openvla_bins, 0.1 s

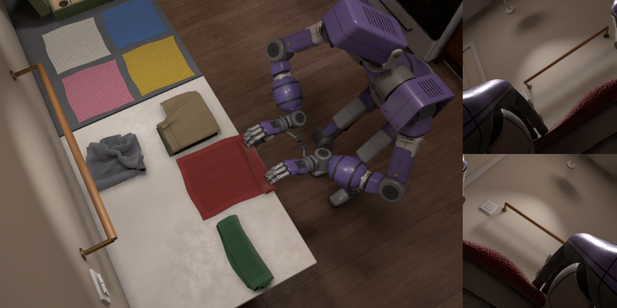R 75 -38 1809, -79 59 18, -38 -23 -90, 24, tips 15 27 125, 21 65 126, 4 66 126, -13 66 122. L 148 90 1748, -82 53 21, 37 22 90, 25, tips 15 -26 124, 21 -66 126, 4 -67 125, -13 -66 122. Base. Camera 2415, 0 -44 -90

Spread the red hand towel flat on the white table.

128 128 127 128 128 128 32 128 129 128 128 128 128 128 127 129 128 128 128 128 128 127 128 128 128 42 128 127 128 128 129 127 128 129 128 128 128 128 128 128 128
